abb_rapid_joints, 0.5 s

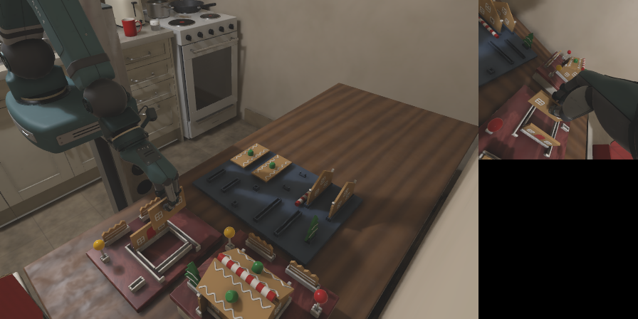R joints -92 25 123 -8 -1, 26 519 997, 1 5 -100, -5 100 5, 1, tips 15 37 124, 25 52 125, 6 53 124. Torso joints 706. Base. Camera 250 942 1456, -57 -55 -61, -69 72 0
MoveAbsJ [-92.1,25.1,123.3,-8.3,-1.0], vmax, fine, tool0;
g_MoveTo 0.9;
Set_thumb [14.9,36.8,123.7];
Set_index [24.5,52.1,125.2];
Set_middle [5.9,53.3,124.5];
Set_torso [706.0];
Set_base [0.0,0.0,0.0];

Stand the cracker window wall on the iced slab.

MoveAbsJ [-89.6,31.8,115.5,-5.8,-1.9], vmax, fine, tool0;
g_MoveTo 0.0;
Set_thumb [16.1,47.1,120.1];
Set_index [22.1,46.5,123.5];
Set_middle [5.8,48.3,121.5];
